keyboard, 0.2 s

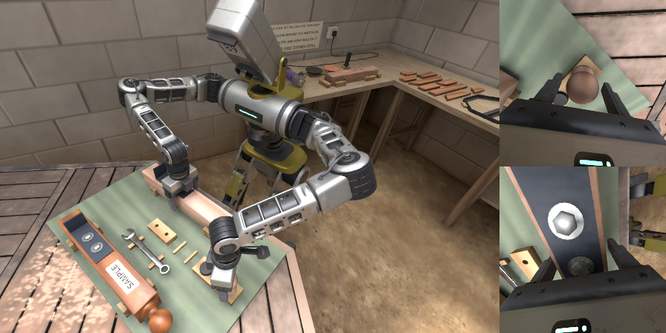R -205 678 588, 0 100 0, 62 0 78, 88. L -35 655 294, 0 100 0, -15 0 -99, 74. Base. Camera 726, 2 66 75, 100 -3 0

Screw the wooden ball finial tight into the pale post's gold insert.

R> x40 L> x40
